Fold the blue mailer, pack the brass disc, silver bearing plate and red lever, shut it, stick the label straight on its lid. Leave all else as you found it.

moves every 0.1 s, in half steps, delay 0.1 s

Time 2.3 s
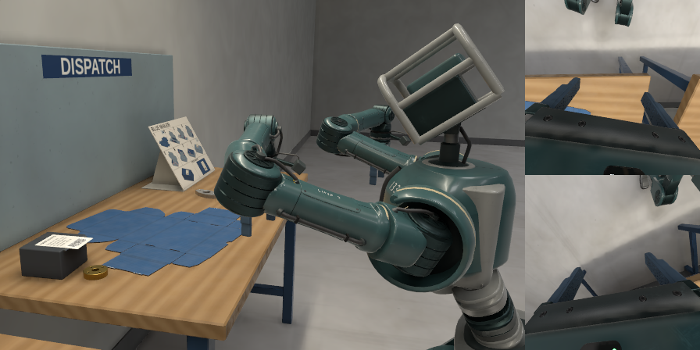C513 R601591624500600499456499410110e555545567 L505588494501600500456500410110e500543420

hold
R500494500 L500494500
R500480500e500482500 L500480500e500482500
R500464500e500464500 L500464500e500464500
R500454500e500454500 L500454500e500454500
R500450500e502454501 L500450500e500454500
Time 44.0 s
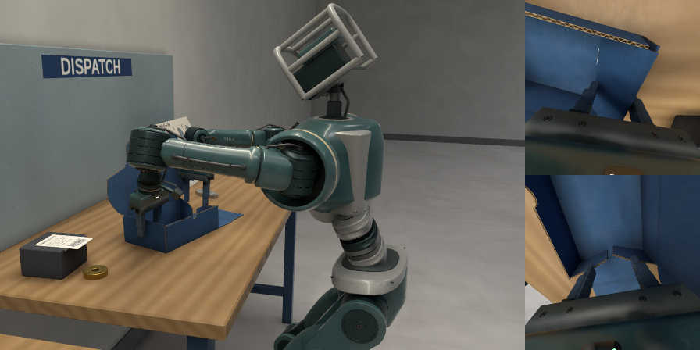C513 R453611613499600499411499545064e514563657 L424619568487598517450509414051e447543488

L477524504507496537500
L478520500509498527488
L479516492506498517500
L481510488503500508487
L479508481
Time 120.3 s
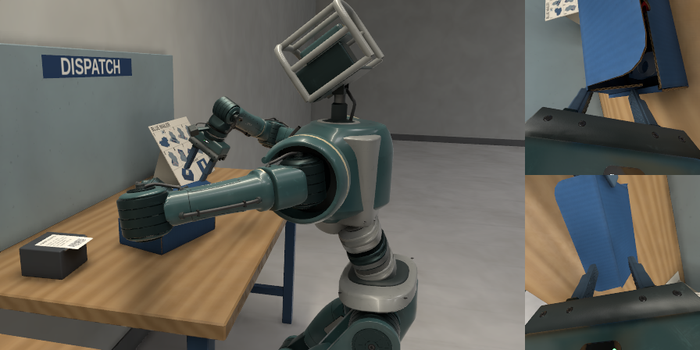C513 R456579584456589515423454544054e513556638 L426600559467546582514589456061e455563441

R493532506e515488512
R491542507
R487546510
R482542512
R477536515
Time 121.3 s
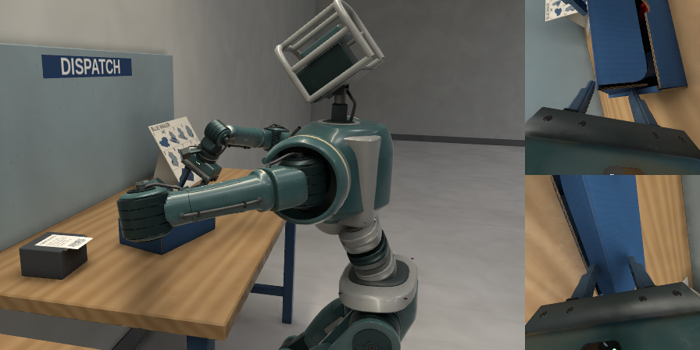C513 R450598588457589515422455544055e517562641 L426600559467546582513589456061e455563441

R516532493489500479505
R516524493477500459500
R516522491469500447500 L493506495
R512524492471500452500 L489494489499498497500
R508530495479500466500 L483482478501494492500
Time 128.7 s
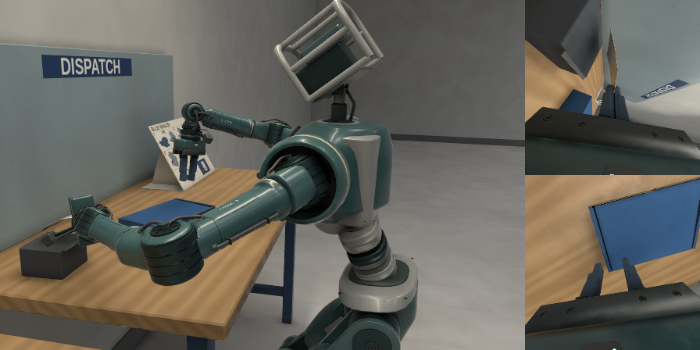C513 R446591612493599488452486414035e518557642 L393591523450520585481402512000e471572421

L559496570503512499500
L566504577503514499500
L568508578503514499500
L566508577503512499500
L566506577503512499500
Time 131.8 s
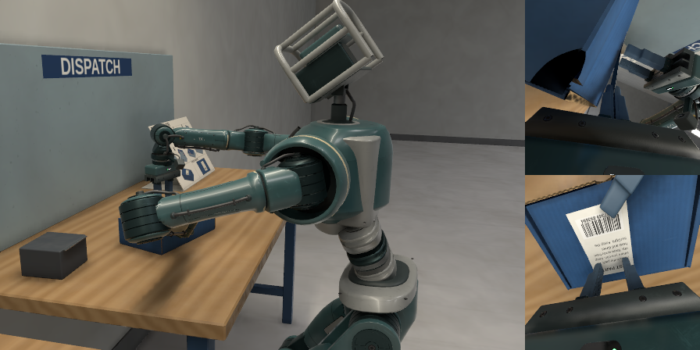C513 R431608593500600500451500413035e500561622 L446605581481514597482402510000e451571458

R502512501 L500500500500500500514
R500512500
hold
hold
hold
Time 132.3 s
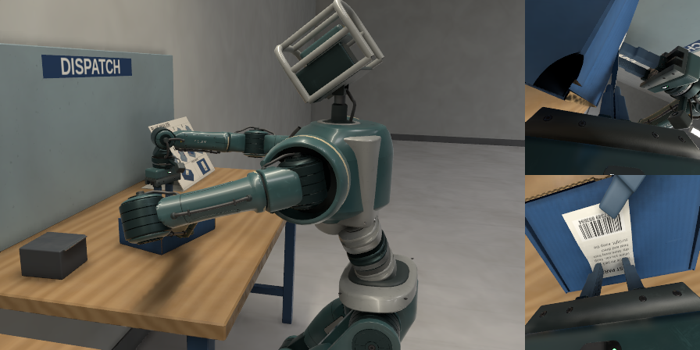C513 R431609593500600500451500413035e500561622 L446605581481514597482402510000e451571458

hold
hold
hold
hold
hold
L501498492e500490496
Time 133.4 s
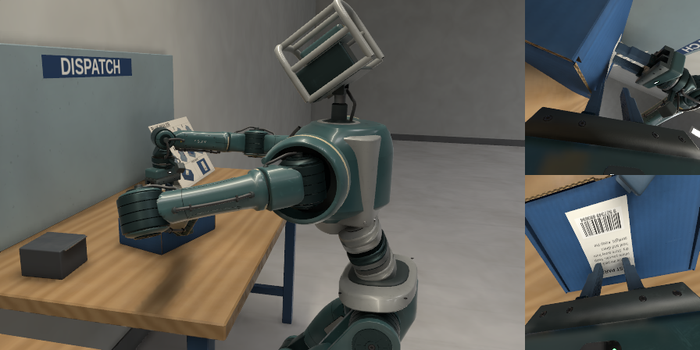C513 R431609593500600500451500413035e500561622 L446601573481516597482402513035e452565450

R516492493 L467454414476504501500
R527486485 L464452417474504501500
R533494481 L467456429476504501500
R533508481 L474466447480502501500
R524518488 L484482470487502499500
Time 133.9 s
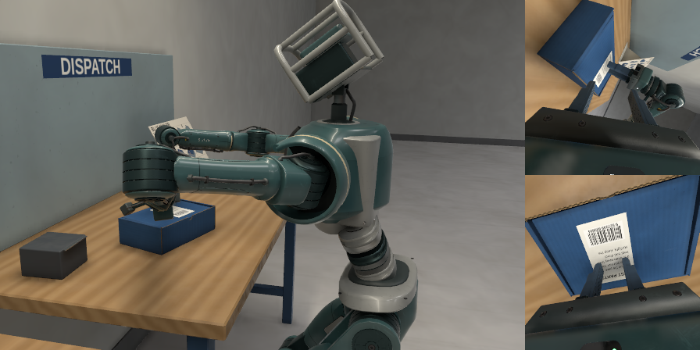C513 R437608590500600500451500413035e503562626 L438588550484537591484408535060e463537431

R510516495
R503506499 L496502499
R506500496
R520492488
R533486483
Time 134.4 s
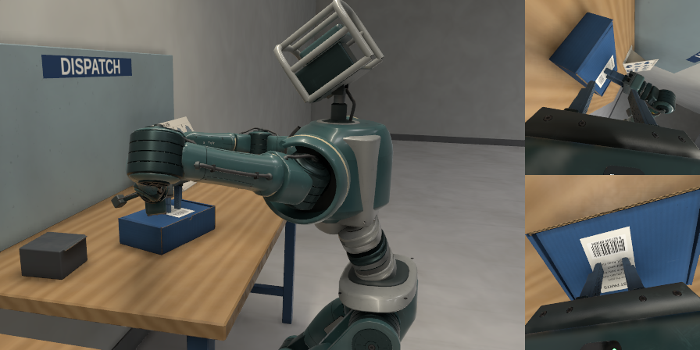C513 R440609588500600500451500413035e504562628 L436587547485541590484409538060e463536431

R533496481
R528514483
R517520489
R506516496
R503514499 L500500500
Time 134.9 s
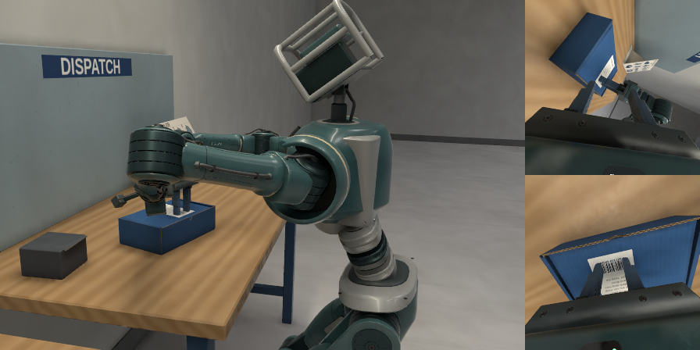C513 R446609584499600500451500413035e506563630 L436587547484541590484409538060e463536431

hold
hold
R503500499
R504486501499498497535
R505460508
R509438521
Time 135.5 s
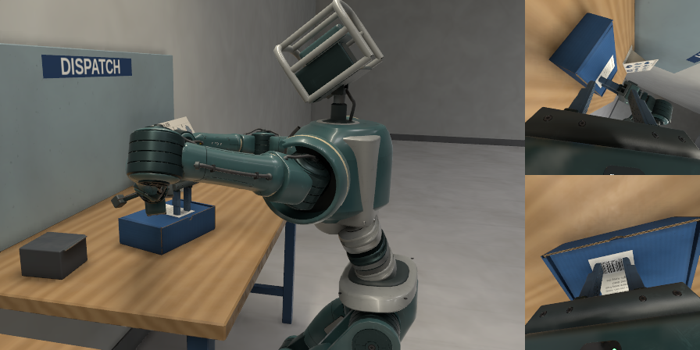C513 R447609584500600501452501412041e506563630 L436587547484541590484409538060e463536431

R517428539e521458528
R524426554e535446537
R527424562e542438540
R528428560e539444532
R522442547e536454525
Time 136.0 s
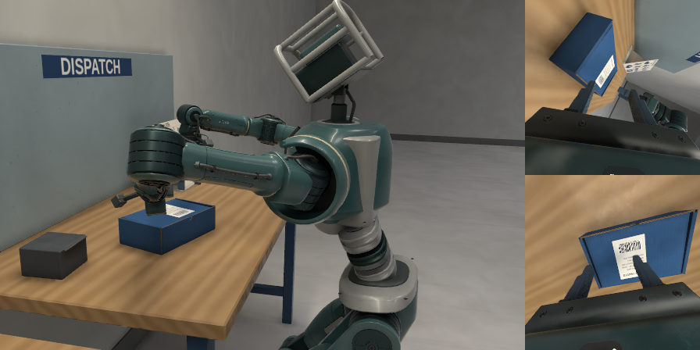C513 R452590596500600500452500412070e513550637 L436587547485541590484409538060e463536431

R516460532e525462514
R508478518
hold
hold
hold
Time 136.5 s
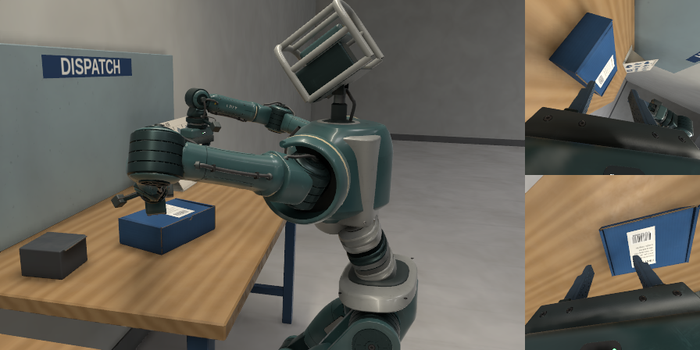C513 R455580604500600500452500412070e518543641 L436587547484541590484409538060e463536431

R513498505500502500510 L499494485499500502520
R532494512 L500486468
R555490519 L500476446
R572490526 L499470431
R579490529 L498468428e558524433
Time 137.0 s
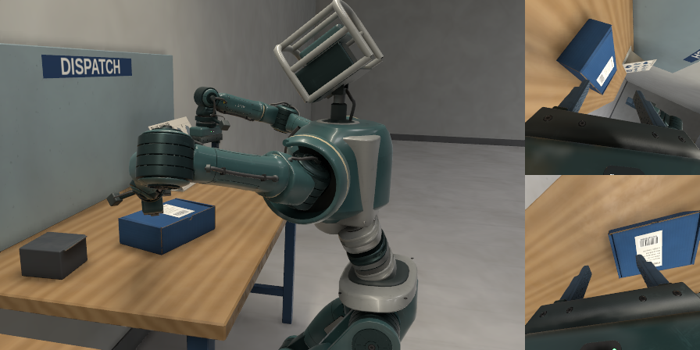C513 R466578608500600501451500413080e527543647 L436582536484541590485409538080e472536421

R577488528 L498472435e553538441
R560490521498500499500 L497482454e536532463
R541494516 L499490476e521518478
R520500510 L499498491
R506500502
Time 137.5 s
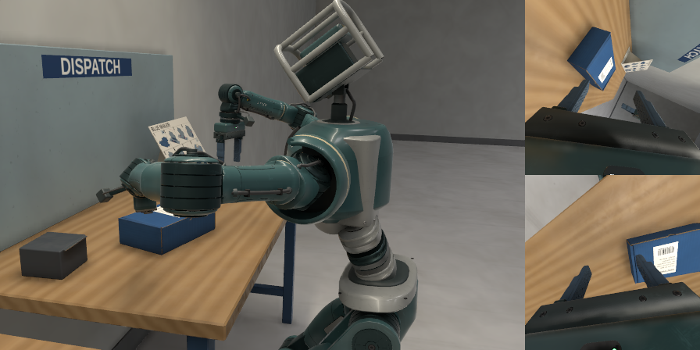C513 R480576613500600500451500413080e540544653 L436578526484541590485409538080e480542412

hold
hold
L500500500
hold
hold
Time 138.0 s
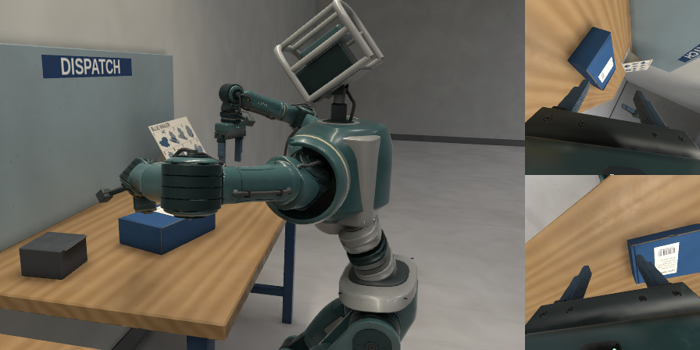C513 R480576613500600500451500413080e540544653 L436578526484541590485409538080e480542412

hold
hold
hold
hold
hold
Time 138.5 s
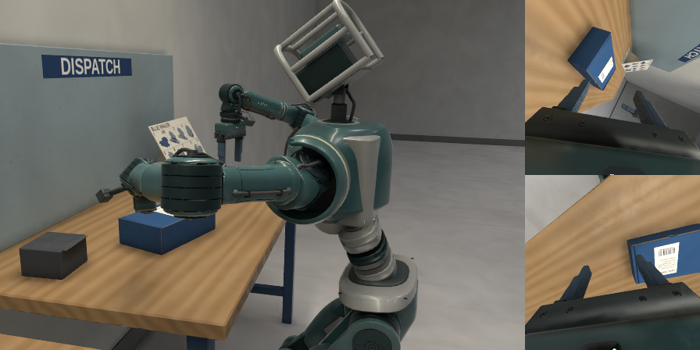C513 R480576613500600500451500413080e540544653 L436578526484541590485409538080e480542412

done
